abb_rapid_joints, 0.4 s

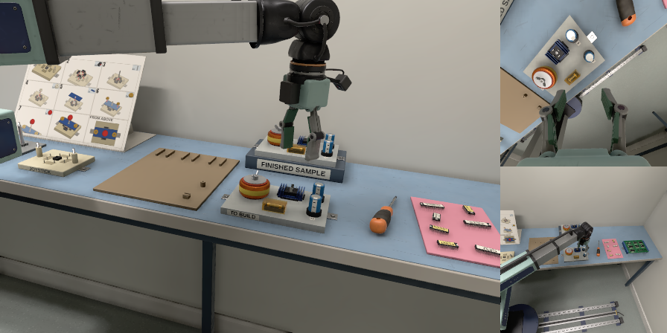R joints -31 94 125 125 0 -94 161, 660 362 166, 1 1 -100, 77 -64 0, 60. Torso joints 700. Base. Camera 734 -294 388, -23 90 -38, 96 27 6
MoveAbsJ [-30.6,94.3,124.7,124.7,0.3,-93.7,160.6], vmax, fine, tool0;
g_MoveTo 60.5;
Set_torso [699.5];
Set_base [0.0,0.0,0.0];

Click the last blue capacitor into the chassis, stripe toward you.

Stop;
